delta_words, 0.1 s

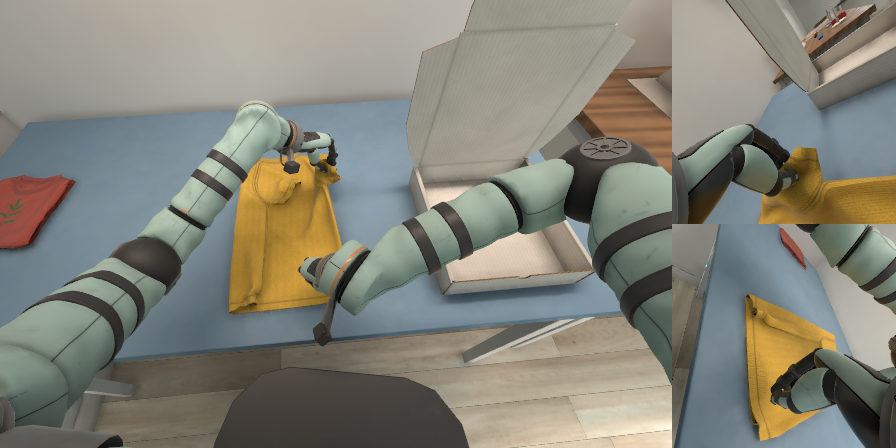R -29 525 206, 17 99 1, -72 11 68, 0, tips 13 37 104, 18 44 105, 3 42 105. L -26 488 481, 18 98 2, -75 15 -64, 2, tips 14 -34 103, 18 -48 105, 3 -47 104. Base. Head 5 50. Camera 572, -1 83 55, 100 1 0

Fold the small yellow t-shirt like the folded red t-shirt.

R right 0t501504499i500496499m500499500 L right 0 close 2t500493498i500507498m500502499 B500500500 E501500
